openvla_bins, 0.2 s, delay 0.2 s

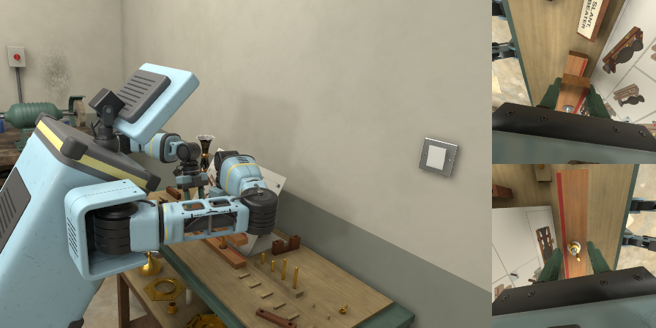R -74 191 1271, -6 96 28, -67 17 -73, 46. L -190 160 1421, 12 99 5, 80 -13 58, 44. Base. Camera 1487, 7 -95 -30

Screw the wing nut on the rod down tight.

128 128 128 128 127 128 0 128 128 128 128 128 128 78 128 128 128
